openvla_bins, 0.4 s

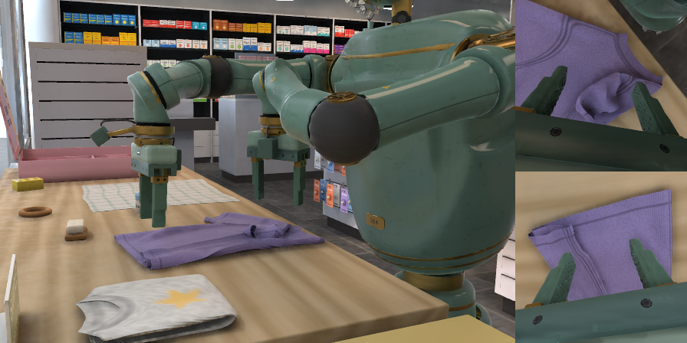R -178 74 864, -4 99 11, -46 -11 88, 65. L 39 46 972, 1 98 19, 82 10 -56, 76. Base. Camera 267, 1 -99 -15

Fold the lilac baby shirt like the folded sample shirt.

120 119 140 128 128 130 129 115 120 134 134 77 120 167 128 128 128
